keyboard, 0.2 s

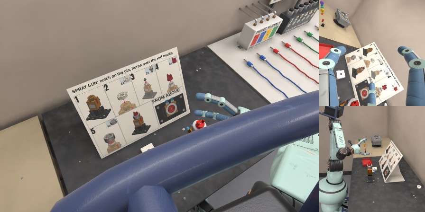R 114 463 284, -97 10 22, 19 -29 94, 132, tips 0 -74 147, 64 37 147, -64 37 147. Camera 772, 2 82 57, 100 -2 0

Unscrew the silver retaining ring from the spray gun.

> a6 f7 s2 k5 q3 l3 x16 thumb 0 3 -1 index -5 -2 0 middle 5 -2 0
